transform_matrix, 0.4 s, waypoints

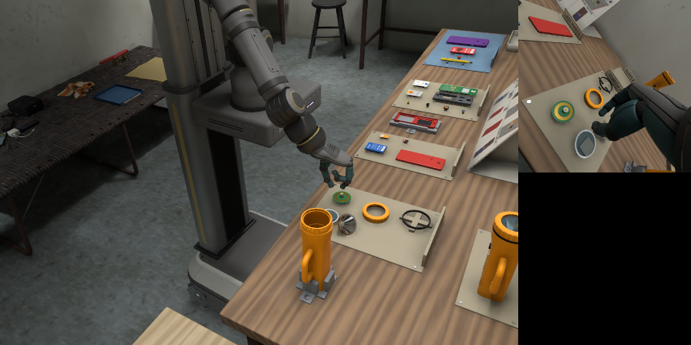R 427 -201 864, 1 0 -100, 95 30 0, 4, tips 13 27 103, 14 52 104, 5 36 62. Camera 766 -883 1460, -51 63 -59, 81 58 -8
matrix: -0.298 0.955 0.005 0.427 0.955 0.298 -0.002 -0.201 -0.004 0.004 -1.000 0.864; gripper: 0.004; thumb: 0.013 0.027 0.103; index: 0.014 0.052 0.104; middle: 0.005 0.036 0.062

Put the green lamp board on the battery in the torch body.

matrix: -0.336 0.942 0.005 0.425 0.942 0.336 -0.001 -0.173 -0.003 0.004 -1.000 0.837; gripper: 0.011; thumb: 0.012 0.022 0.104; index: 0.013 0.057 0.105; middle: 0.005 0.036 0.063
